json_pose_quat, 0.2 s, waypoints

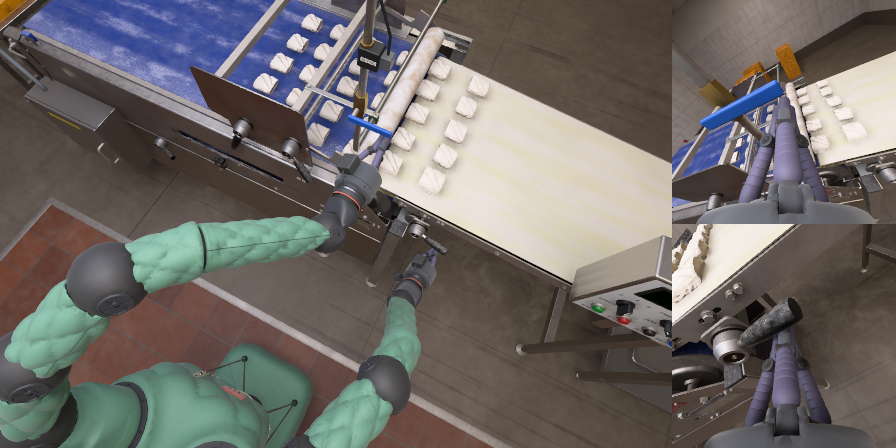R 801 -377 847, 93 -16 -34, -17 -99 -1, 2. L 795 -137 1287, 100 -5 0, -5 -100 0, 2. Camera 350 -240 1919, 33 16 -93, 46 -89 1
{"right": {"position": [0.801, -0.377, 0.847], "rotation": [0.045, 0.815, -0.073, 0.573], "gripper": 0.002}, "left": {"position": [0.795, -0.137, 1.287], "rotation": [0.018, 0.708, -0.019, 0.705], "gripper": 0.002}}

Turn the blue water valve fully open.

{"right": {"position": [0.802, -0.381, 0.855], "rotation": [0.050, 0.807, -0.070, 0.585], "gripper": 0.000}, "left": {"position": [0.794, -0.135, 1.309], "rotation": [0.018, 0.708, -0.019, 0.706], "gripper": 0.000}}
